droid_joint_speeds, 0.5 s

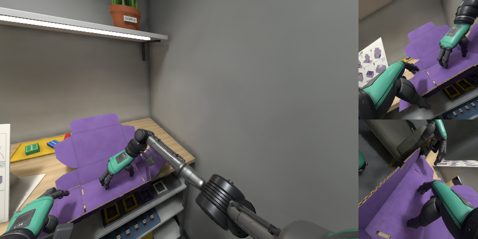R joints 62 9 -36 57 69 -81 -81, 608 -20 17, 21 7 -98, -21 98 2, 84, tips 14 -3 124, 23 96 125, 6 96 125, -10 40 66, -22 39 59. L joints 32 55 -49 131 -2 -64 80, 504 136 59, 43 -18 -88, -90 -11 -42, 93, tips 15 7 125, 24 -101 126, 7 -101 125, -10 -41 66, -21 -39 60. Torso joints 227. Base. Head -26 17. Camera 148 -41 492, 81 -42 -41, -43 -90 6

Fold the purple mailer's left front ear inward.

[0.00, 0.00, 0.00, -0.01, 0.00, 0.01, -0.01, 0.14, 0.002, 0.000, -0.001, 0.000, 0.000, 0.000, 0.000, 0.000, 0.000, 0.000, 0.000, 0.000, 0.000, 0.000, 0.000, 0.00, 0.00, 0.00, -0.01, 0.00, 0.01, 0.00, 0.04, 0.000, 0.000, 0.000, 0.000, 0.000, 0.000, 0.000, 0.000, 0.000, 0.000, 0.000, 0.000, 0.000, 0.000, 0.000, -0.001, 0.000, 0.000, 0.000, 0.00, 0.00]
